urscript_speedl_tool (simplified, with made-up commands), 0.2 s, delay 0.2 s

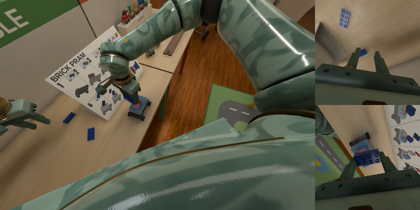R -124 411 262, -1 100 0, -82 0 57, 63. L -470 403 134, 0 100 0, -90 0 -43, 39. Base. Camera 555, 0 88 48, 100 0 0

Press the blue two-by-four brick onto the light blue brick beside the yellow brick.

right: speedl(in_tool([-0.079, -0.023, 0.038, 0.02, 0.00, -0.44]), a=5)
right: rq_move(133)
left: speedl(in_tool([0.000, 0.000, 0.000, 0.00, 0.00, 0.00]), a=5)
left: rq_move(165)
set_base([0.000, 0.000, 0.00])
